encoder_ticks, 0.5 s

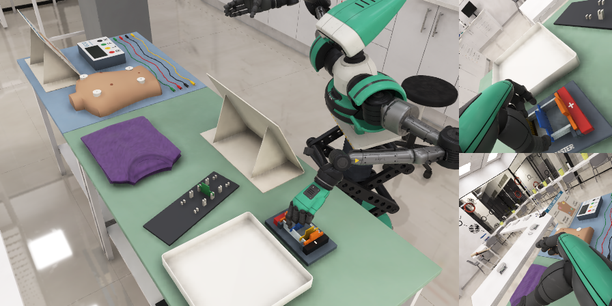R joints 32 111 28 134 76 -53 142, 478 -196 451, 70 67 -24, 69 -72 2, 96, tips 15 -12 123, 21 106 124, 4 106 125, -13 107 122, -28 104 102. L joints 89 115 -78 124 69 -56 43, 416 507 66, 1 1 -100, -90 -43 -2, 39, tips 15 -10 124, 15 -84 126, 6 -43 74, -9 -40 65, -21 -39 59. Torso joints 163. Base. Camera 765 1298 987, -13 -77 -62, -99 16 1
2409,3311,2370,3567,2908,1441,3662,96,15,-12,123,21,106,124,4,106,125,-13,107,122,-28,104,102,3063,3352,1160,3455,2835,1409,2540,39,15,-10,124,15,-84,126,6,-43,74,-9,-40,65,-21,-39,59,163,0,0,2048

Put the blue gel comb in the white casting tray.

2410,3310,2370,3567,2909,1440,3661,96,15,-12,123,21,106,124,4,106,125,-13,107,122,-28,104,102,3125,3374,1245,3485,2919,1288,2499,39,15,-9,124,15,-84,125,6,-43,74,-10,-40,66,-21,-39,59,163,0,0,2048
